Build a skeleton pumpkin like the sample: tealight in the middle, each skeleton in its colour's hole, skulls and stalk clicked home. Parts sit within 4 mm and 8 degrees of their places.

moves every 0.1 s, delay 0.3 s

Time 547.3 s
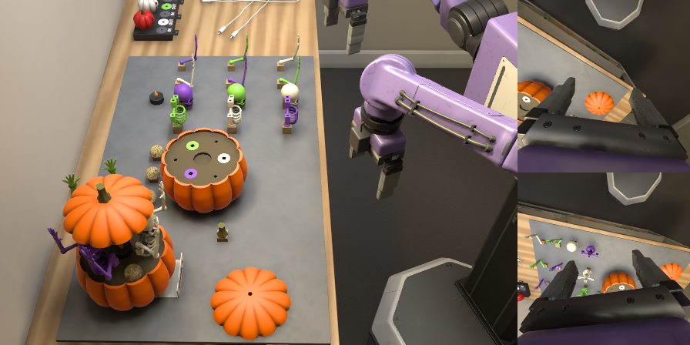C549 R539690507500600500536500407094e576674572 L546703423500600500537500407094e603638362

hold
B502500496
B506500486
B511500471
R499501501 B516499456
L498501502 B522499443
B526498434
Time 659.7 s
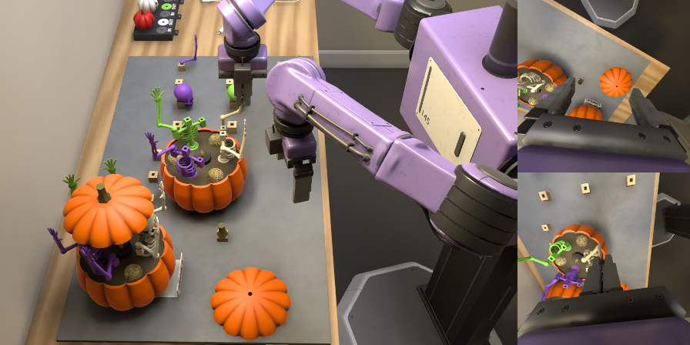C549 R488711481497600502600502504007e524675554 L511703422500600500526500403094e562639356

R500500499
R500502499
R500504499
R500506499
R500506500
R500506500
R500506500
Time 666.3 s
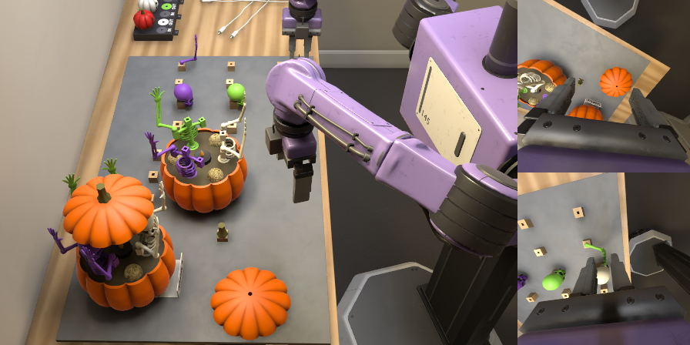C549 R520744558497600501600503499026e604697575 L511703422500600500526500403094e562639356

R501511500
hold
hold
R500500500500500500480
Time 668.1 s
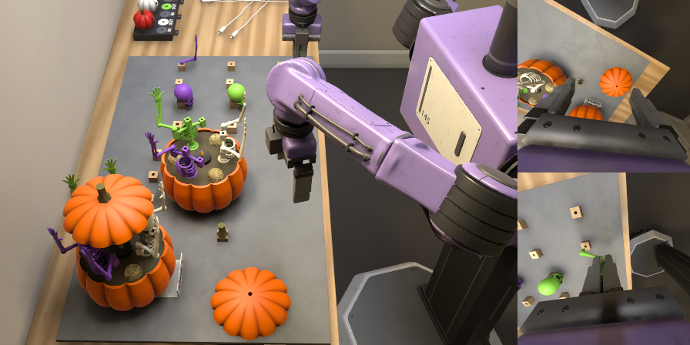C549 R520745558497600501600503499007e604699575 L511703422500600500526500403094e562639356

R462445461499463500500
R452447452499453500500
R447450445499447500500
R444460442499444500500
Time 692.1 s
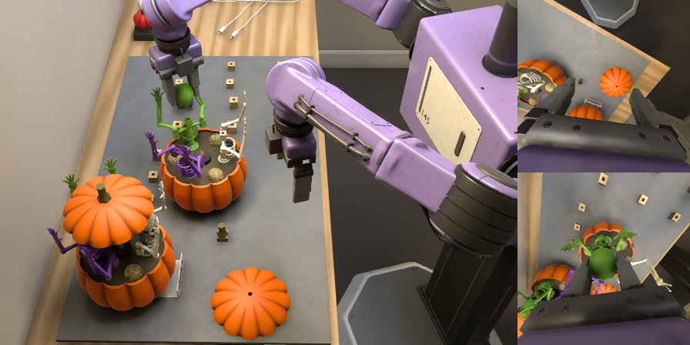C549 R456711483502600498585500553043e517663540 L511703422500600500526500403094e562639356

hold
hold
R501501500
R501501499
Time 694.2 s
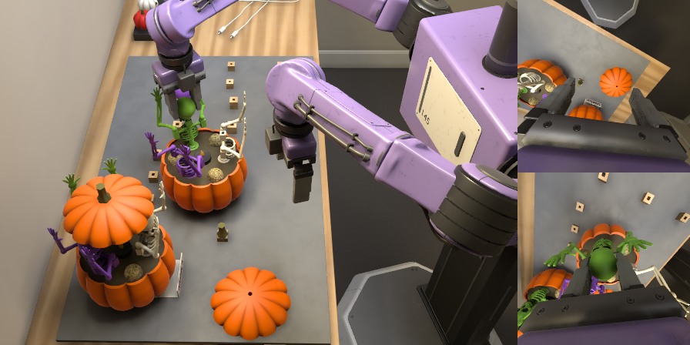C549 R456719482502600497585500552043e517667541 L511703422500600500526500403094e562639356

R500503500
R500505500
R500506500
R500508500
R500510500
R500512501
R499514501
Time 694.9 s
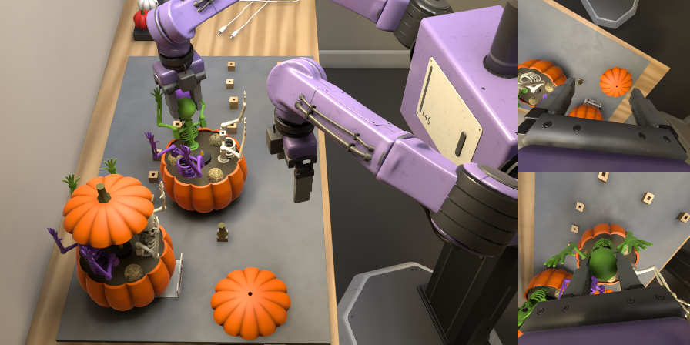C549 R456719482501600497585500552043e517667541 L511703422500600500526500403094e562639356

R499516501
R499518501
R499519501
R497502501500500499500
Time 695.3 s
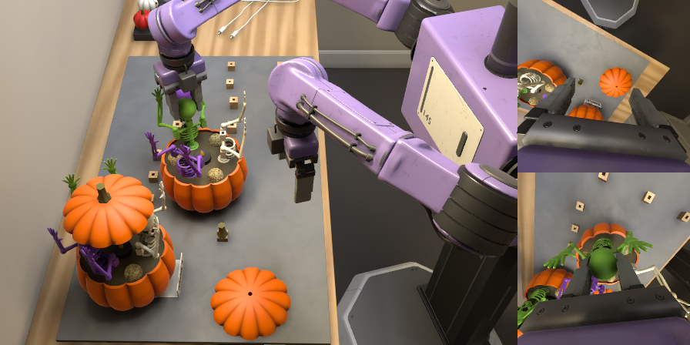C549 R456719482501600497585501552043e517667541 L512703422500600500526500403094e562639356

R498502501
hold
hold
hold
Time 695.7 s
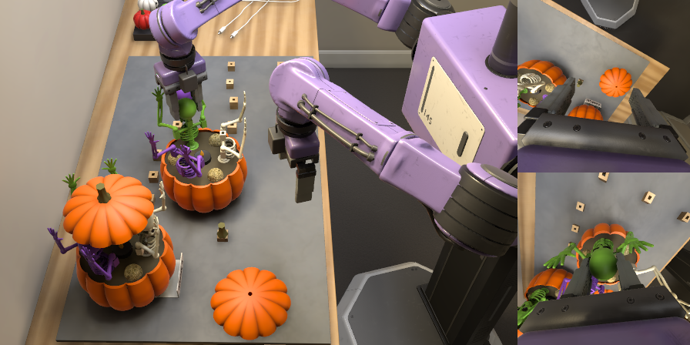C549 R456719482501600497585501552043e517667541 L512703422500600500526500403094e562639356

hold
hold
R500502500500499499513
hold
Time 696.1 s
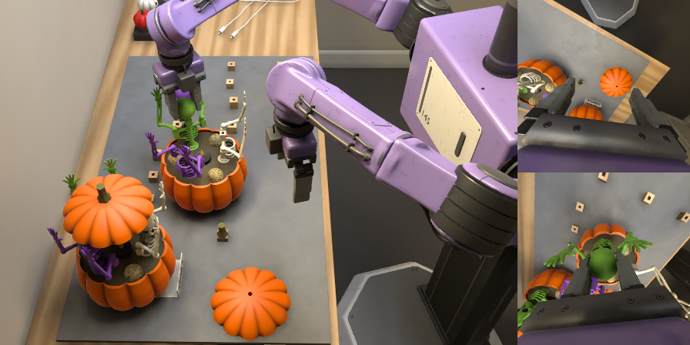C549 R456719482501600497585500552043e517666541 L511703422500600500526500403094e562639356

hold
hold
hold
hold
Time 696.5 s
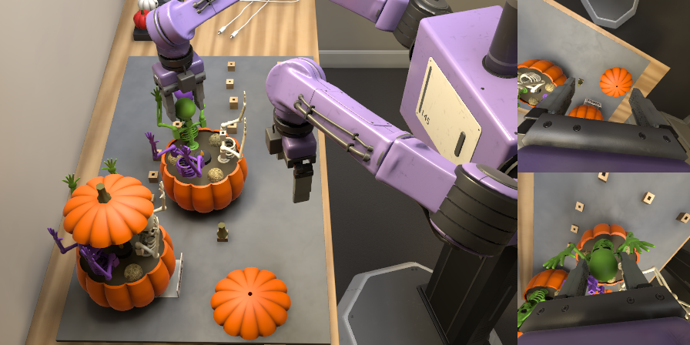C549 R456720482502600497585500553056e517667541 L511703422500600500526500403094e562639356

hold
R500497500
R500492500
R500480500
R501469500
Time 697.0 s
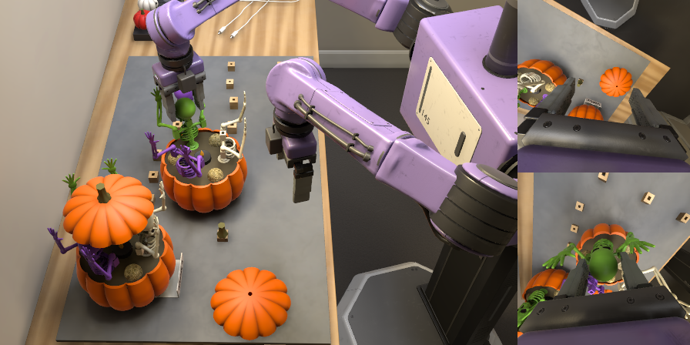C549 R456720482502600497585500553056e517667541 L511703422500600500526500403094e562639356

R501460500
R503457501e503484497
R508465507501497500500
R515475515501493500504
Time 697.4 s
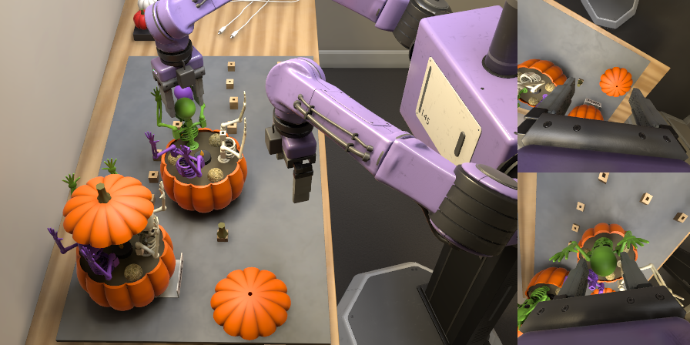C549 R456715482502600497585500553056e517664540 L511703422500600500526500403094e562639356

R527487528501486500500
R538494539500481500500
R548501548500476501500
R554507553501474501500
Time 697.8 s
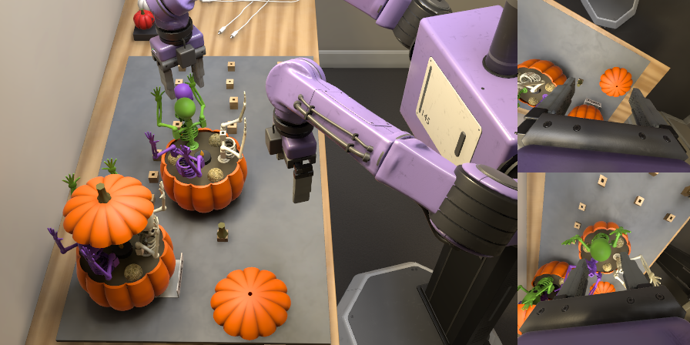C549 R458704484502600498584500555058e519660541 L511703422500600500526500403094e562639356

R558518556501472501500
R559528556501471500500
R559540557501471500500
R559548557501471500500
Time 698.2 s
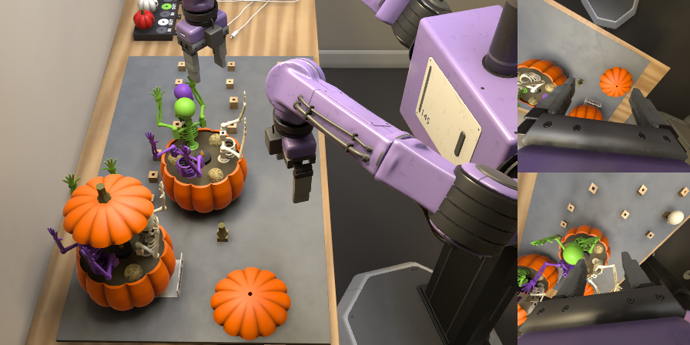C549 R471703497501600498569501572060e529663556 L511703422500600500526500403094e562639356

R559553557501471500500
R559555556501471500500
R557555554501472500500e587545518
R553555550501474500500e586541508
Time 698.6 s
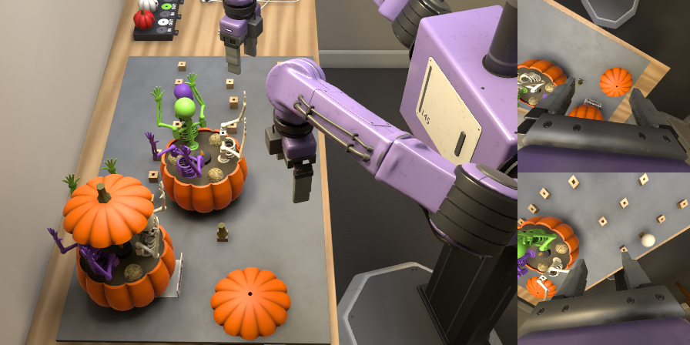C549 R489713515500600499544501590060e547675573 L511703422500600500526500403094e562639356

R544555541501479500500
R533553531501484500500
R521547519
R511539510500495500500
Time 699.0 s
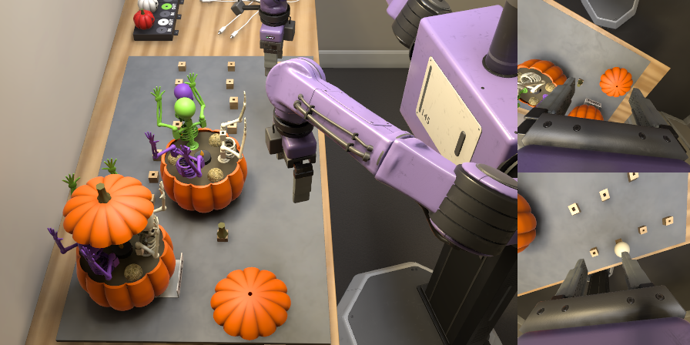C549 R506730532499600500515500599060e574690580 L511703422500600500526500403094e562639356

R505527504
R502517501
hold
hold
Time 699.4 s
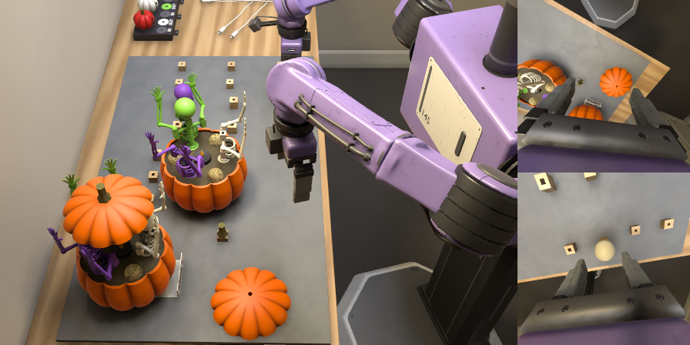C549 R514744540499600500502500600060e589698578 L511703422500600500526500403094e562639356

hold
hold
R499502500
R499505500
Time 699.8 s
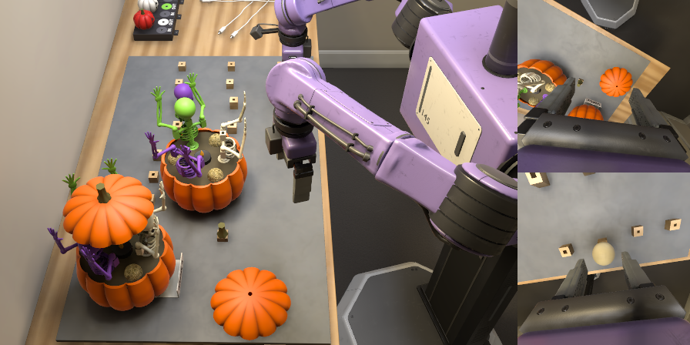C549 R515749540499600500501500600060e590699578 L511703422500600500526500403094e562639356

R499512500
R500519500
R500524500
R500526500
R500521500
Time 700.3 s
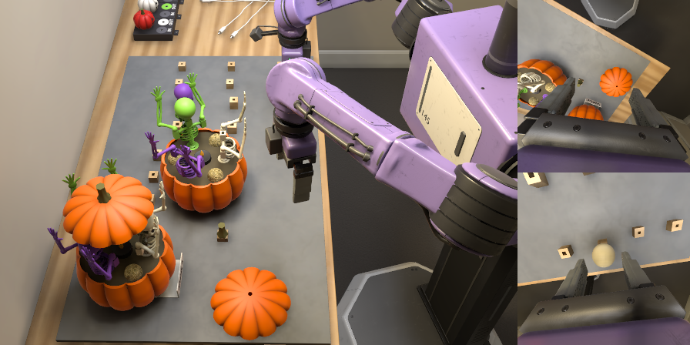C549 R515751540499600500501500600060e590699578 L511703422500600500526500403094e562639356

R500515500
hold
hold
hold
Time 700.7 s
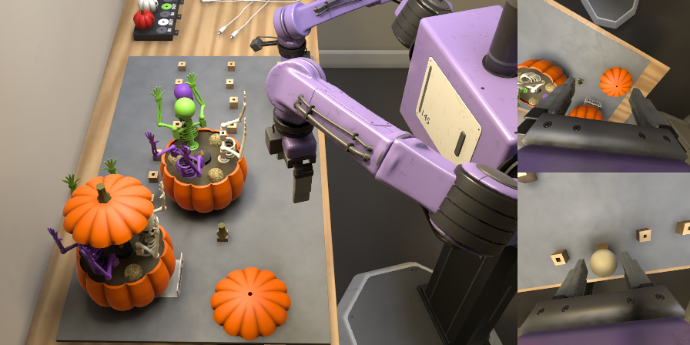C549 R515759540499600500501500600060e590700578 L511703422500600500526500403094e562639356

R500500500500500500470
hold
hold
hold
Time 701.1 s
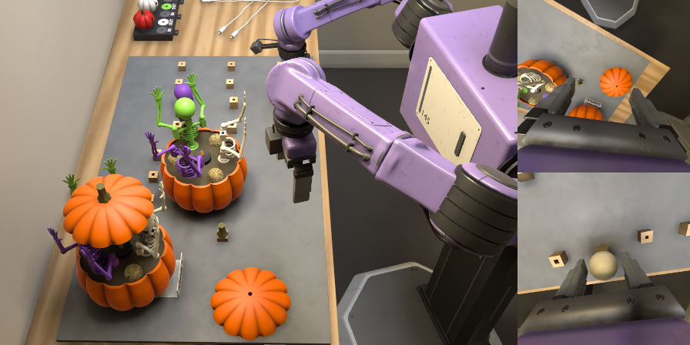C549 R515760540499600500501500600060e590700578 L511703422500600500526500403094e562639356

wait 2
R500497500
R500493500
R500481500e500500500
R500469500e500497501
R501457499e497495501
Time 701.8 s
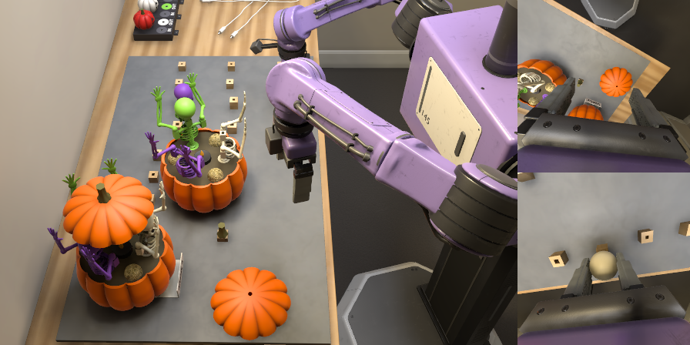C549 R515760540499600499501501600043e590700578 L511703422500600500526500403094e562639356

R501452499
R500448499
R499447498
R497446493
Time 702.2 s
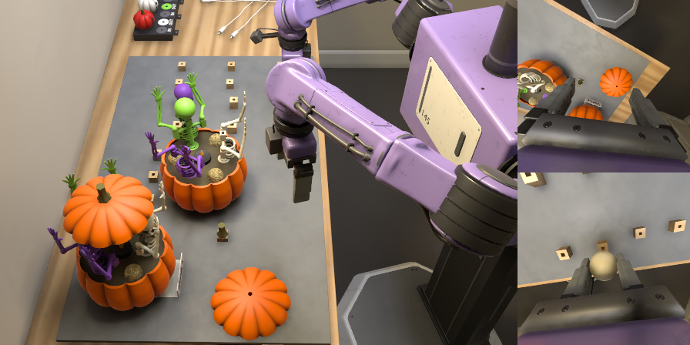C549 R515751540499600500501500600043e590700578 L511703422500600500526500403094e562639356

R493446485
R485446471500499500500
R477446457
R470446443
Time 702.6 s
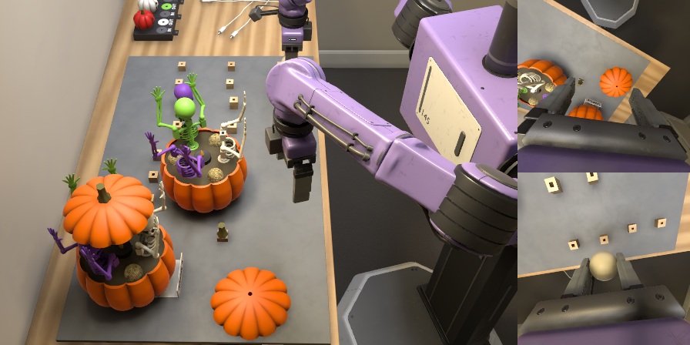C549 R514734539499600500501500600043e588696579 L511703422500600500526500403094e562639356

R466446434500499500500
R465446430500498501500
R464446428
R464448427
